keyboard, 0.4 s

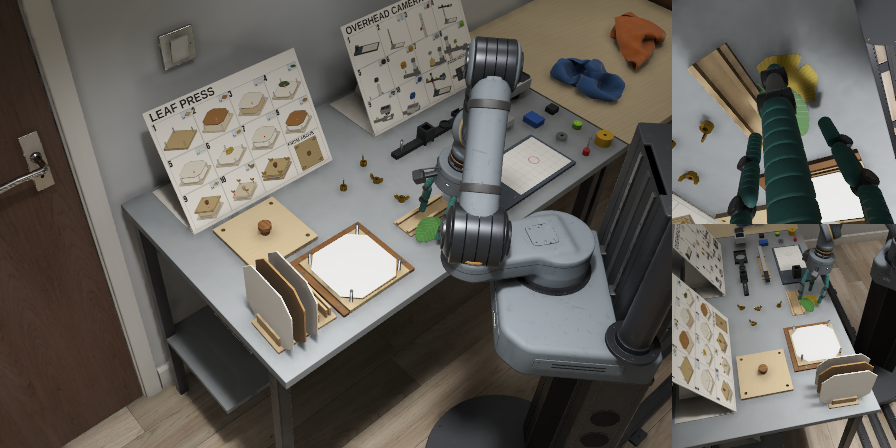R 250 1212 1226, -12 98 14, 80 18 -57, 80. Base. Camera 2057, 1 71 71, 100 -1 0

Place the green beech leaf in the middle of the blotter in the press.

> a9 f15 w2 i1 q6 l1 x5
